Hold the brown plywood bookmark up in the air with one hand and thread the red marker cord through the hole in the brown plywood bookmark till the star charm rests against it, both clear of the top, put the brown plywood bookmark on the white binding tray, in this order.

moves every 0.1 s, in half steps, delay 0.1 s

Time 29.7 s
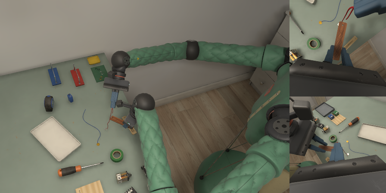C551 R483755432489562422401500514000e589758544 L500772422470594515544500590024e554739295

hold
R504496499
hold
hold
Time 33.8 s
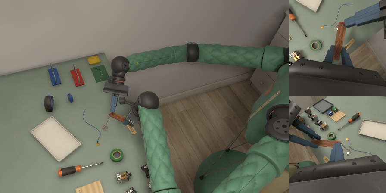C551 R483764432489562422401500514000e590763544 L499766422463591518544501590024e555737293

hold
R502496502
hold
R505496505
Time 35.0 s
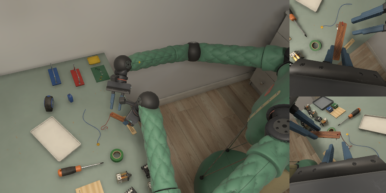C551 R485769438489562422401500514027e594766549 L499766422462591518544501590024e555737293

R504520501e501522484
hold
R502498502
hold
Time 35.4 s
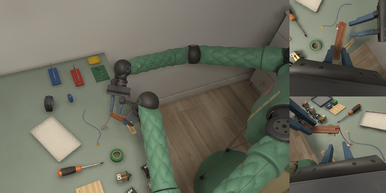C551 R485775438489562422401500514030e595770549 L499766422462591518544501590024e555737293

hold
R503496495500500500494
R504494489498500500484
R504492481
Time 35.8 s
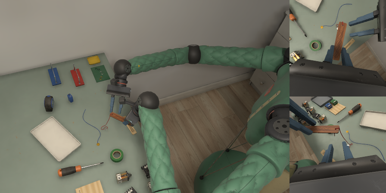C551 R485775438489562422401500514029e595770548 L499766422462591518544501590024e555737293

R503494473
R501494471
R499494474
R500496480
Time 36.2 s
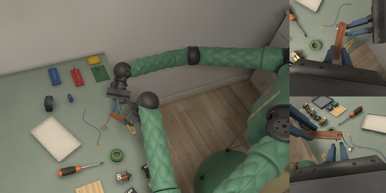C551 R485774433489561422401500514014e593770545 L499766422462591518544501590024e555737293

R501496485
hold
hold
R502496502500500502486
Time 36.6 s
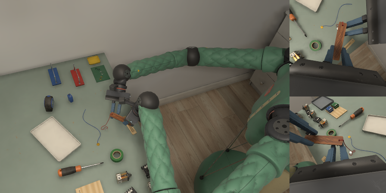C551 R485774429489561422401500514014e592770543 L499766422462591518544501590024e555737293

hold
hold
hold
hold
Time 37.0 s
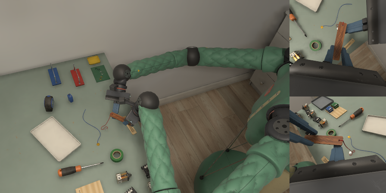C551 R485774429488561422401499514000e592769543 L499766422462591518544501590024e555737293

hold
hold
R505498505 L500494500
R504498509 L494492501
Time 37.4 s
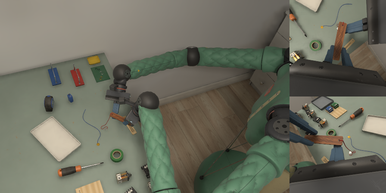C551 R485774429488561422401499514000e592770544 L499766422463591518544501590024e555737293

R505496517 L489488504
R506496523 L483484505
R507496527 L481474506
R507496527 L480462504
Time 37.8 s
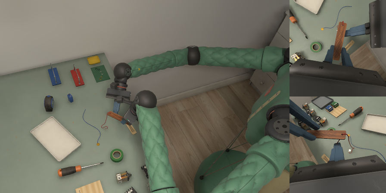C551 R486774433488561422401499514000e593770546 L496764422463591518544500590024e554737295

R506496521 L486450501e487488515
R504496511 L492442502
R503494506 L496432501
R503496504 L500426502
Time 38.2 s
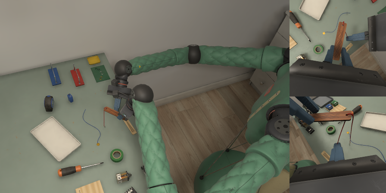C551 R486774437488561422401499514000e595770549 L493755423462591518544501590024e551734297

L502424502
L502424502
L502422502
L502426502
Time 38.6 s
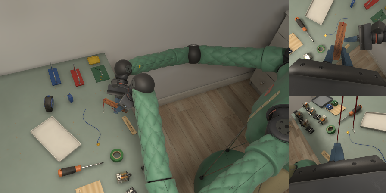C551 R486774438488561422401499514000e595770549 L492739423462591518544501590024e548731300

L502430502
L504438501e487480517
L502450500
L502456500
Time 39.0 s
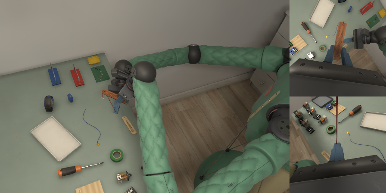C551 R486774437488561422401500514000e595770549 L492725423463591518544500590024e545726304

L504468501
L505472503
L502474502
L502474502
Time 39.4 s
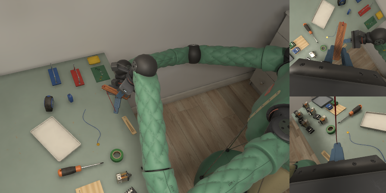C551 R486774437488561422401500514000e595770549 L492717423463591518544501590024e544724306

L502478502
L504482501
L504486499
hold
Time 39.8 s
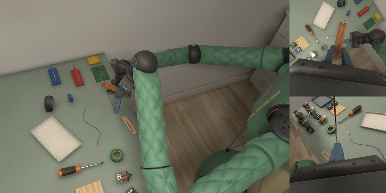C551 R486774437488561422401499514000e595770549 L492713423462591518544501590024e543722307

L502494502
hold
hold
hold
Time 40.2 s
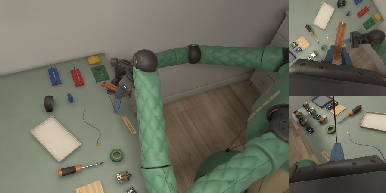C551 R486774438488561422401499514000e595770549 L492713423463591518544501590024e543722307

L504496501
hold
hold
hold
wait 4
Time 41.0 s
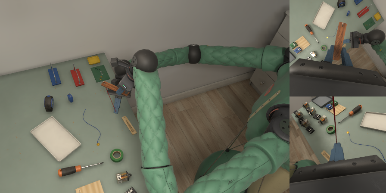C551 R486774437488561422401499514000e595770549 L492713423462591518544501590024e543722307

hold
hold
hold
hold
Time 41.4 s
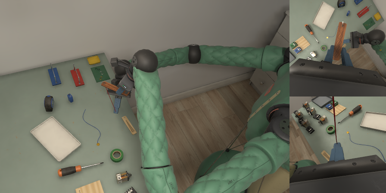C551 R486774437488561422401499514000e595770549 L492713423462591518544501590024e543722307

hold
hold
hold
hold
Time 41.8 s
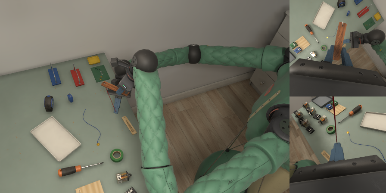C551 R486774437488561422401499514000e595770549 L492713423462591518544501590024e543722307

hold
hold
hold
hold
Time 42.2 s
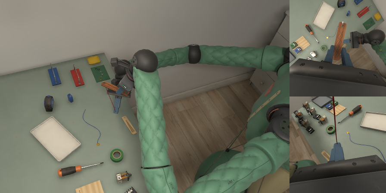C551 R486774437488561422401499514000e595770549 L492713423462591518544501590024e543722307

hold
hold
hold
hold
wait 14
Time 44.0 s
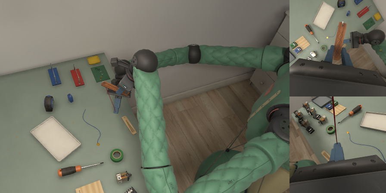C551 R486774437488561422401499514000e595770549 L492713423462591518544501590024e543722307

hold
hold
hold
hold
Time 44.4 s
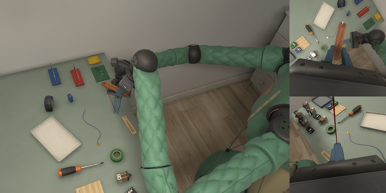C551 R486774437488561422401499514000e595770549 L492713423462591518544501590024e543722307

hold
hold
hold
hold
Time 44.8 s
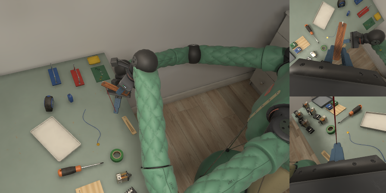C551 R486774437488561422401499514000e595770549 L492713423462591518544501590024e543722307

hold
hold
hold
hold
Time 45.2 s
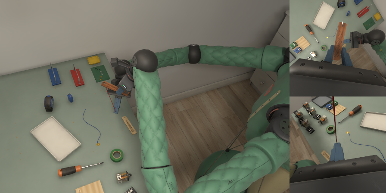C551 R486774437488561422401499514000e595770549 L492713423462591518544501590024e543722307

hold
hold
hold
hold
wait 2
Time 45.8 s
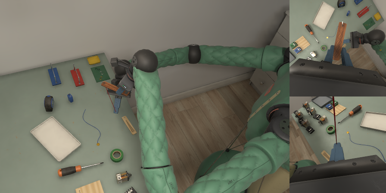C551 R486774437488561422401499514000e595770549 L492713423462591518544501590024e543722307

hold
hold
hold
hold
hold
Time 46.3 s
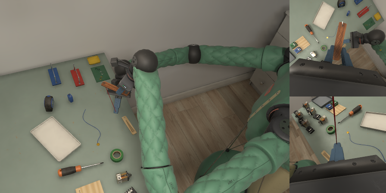C551 R486774437488561422401499514000e595770549 L492713423462591518544501590024e543722307

hold
hold
hold
hold
hold
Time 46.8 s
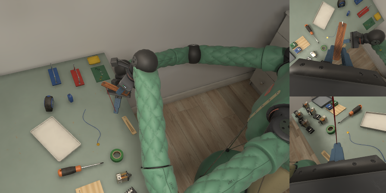C551 R486774437488561422401499514000e595770549 L492713423462591518544501590024e543722307

hold
hold
hold
hold
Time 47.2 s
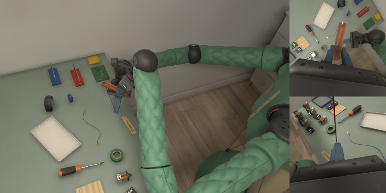C551 R486774437488561422401499514000e595770549 L492713423462591518544501590024e543722307

hold
hold
hold
hold
hold
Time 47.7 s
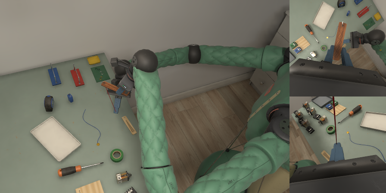C551 R486774437488561422401499514000e595770549 L492713423462591518544501590024e543722307

hold
hold
hold
hold
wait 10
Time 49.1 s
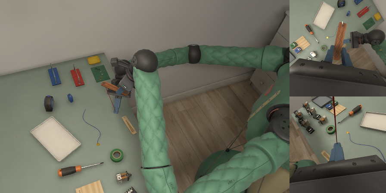C551 R486774437488561422401499514000e595770549 L492713423462591518544501590024e543722307

hold
hold
hold
hold
hold
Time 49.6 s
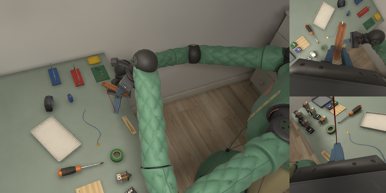C551 R486774437488561422401499514000e595770549 L492713423462591518544501590024e543722307

hold
hold
R504496501500500500516
hold
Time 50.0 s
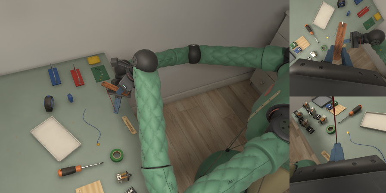C551 R486774437488561422401499514000e595770549 L492713423462591518544501590024e543722307

hold
hold
R503496506502500500504 L500496500
R505496513506500499500 L494496501
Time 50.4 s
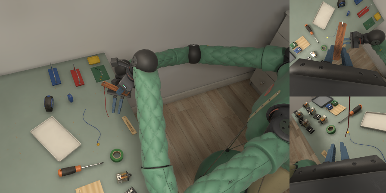C551 R486774438489561422401500514016e595770549 L492713423462591518544501590024e543722307

R508492529512500498512 L484498501
R509488547518500497500 L471498499
R512478565528500495515 L455498498502500502500
R515466579538500495500 L442500497
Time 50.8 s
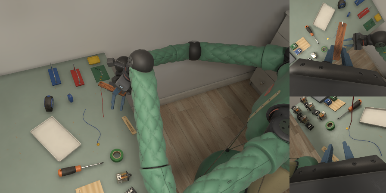C551 R487773444490568427401500514032e595765553 L488713423463591518544500590024e542722308

R513456581542500494510e486416521 L427502494
R513454569537500493500 L415506494501500504500
R510458553529500494503 L403510494e483508528
R509466537520500498500 L397512495503500504500e483506528
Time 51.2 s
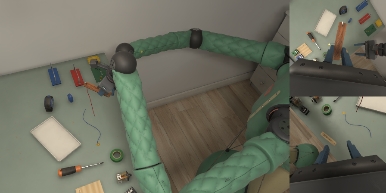C551 R489766460493586449401500515057e594747560 L472714421462591519544500590024e540724311

R508482519512500498500 L399516495503500506500
R503490507 L399522493
L401530494501498504500
R504498501 L407540493501498506500
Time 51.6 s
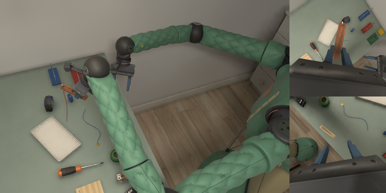C551 R490761465494591458401501515060e593741561 L448719420461590521545499589024e537725317

L415546494
L428552495501500504500
L442560497501500504500
L455570498
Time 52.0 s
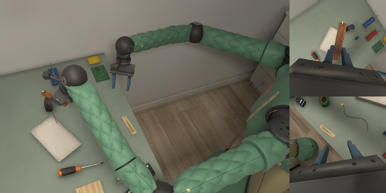C551 R490761465494591458401501515060e593741561 L429730418459589521544499590024e534728323

L467576498
L480580500500500502500
L488584500
L496584501
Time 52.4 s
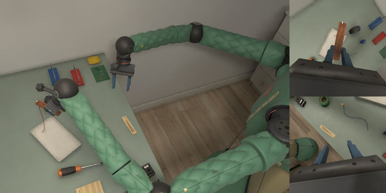C551 R490761465494591458401501515060e593741561 L421747418458588521544500590024e534735324

L502584500
L504584499
L506580497
L507576495e507528503
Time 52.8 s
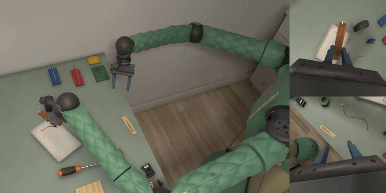C551 R490761465494591458401501515060e593741561 L420767418458588521544500590024e536742322

L510572490
L514566487
L515560483
L512550479
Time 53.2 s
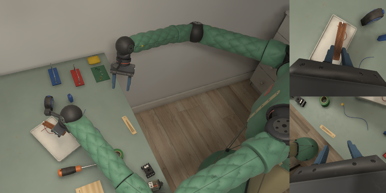C551 R490761465494591458401501515060e593740561 L421784415458588521544500590024e539747319

R502496500 L514544479
L515534481
L513526481
L510518486
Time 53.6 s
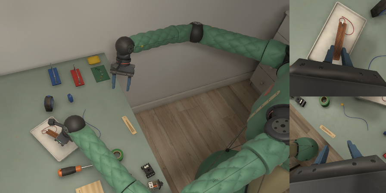C551 R490761465494591458401501515060e593740561 L424795411458588521544500590024e542750314

L509512492
L507508495
hold
L504498499
